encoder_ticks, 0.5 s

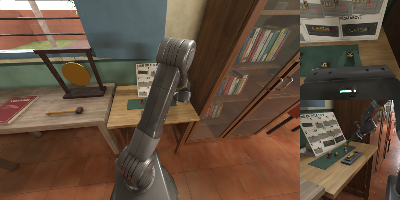R joints 49 41 87 73 34 78, 513 -376 51, 76 -7 -64, -9 -100 -1, 20. Torso joints 310. Camera -88 -23 619, 72 -18 -67, -25 -97 0
2611,2515,3043,2878,2436,2939,20,310

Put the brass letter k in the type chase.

2643,2488,3027,2739,2702,2843,14,310
